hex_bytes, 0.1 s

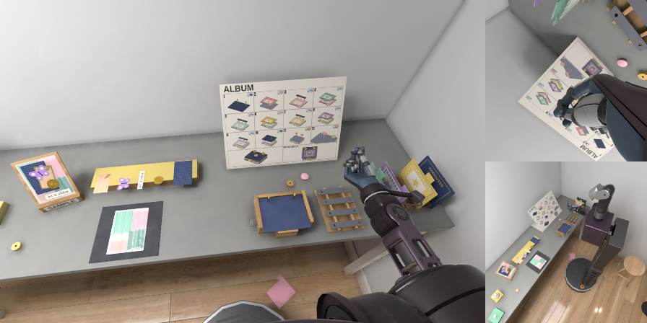R 315 504 404, -10 -48 87, -6 88 48, 0, tips 13 48 101, 22 41 102, 4 38 102, -8 35 51, -18 34 47. Base. Camera 1576, 0 81 59, 100 0 0

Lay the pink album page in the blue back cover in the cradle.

73B86E7407268F6841FFF800800800800800800800800800800800800800800800800800800
